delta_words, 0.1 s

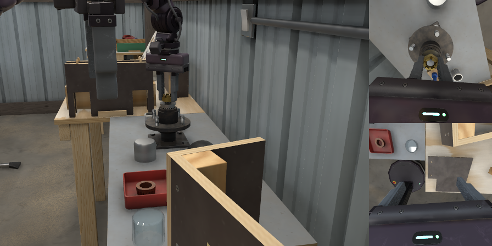R -99 82 425, 0 100 0, 31 0 -95, 110. L -46 245 990, 0 100 0, -92 0 39, 28. Base. Camera 382, 0 31 95, 100 -1 0

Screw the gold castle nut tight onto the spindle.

R away 1 L up 1 away 1 cw 27 close 12 B500500500
